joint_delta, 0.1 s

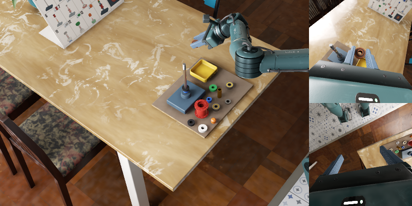R joints 95 7 -77 113 100 -100 108, 286 40 364, 0 0 -100, 0 100 0, 110. L joints 94 56 -112 97 36 -65 -86, 604 387 255, 66 40 -64, 52 -86 0, 31. Torso joints 467. Camera -449 1240 1573, 54 -32 -78, -60 -79 -9

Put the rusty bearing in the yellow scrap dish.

R503499503498504498500500 L477435478464482521539469 T497
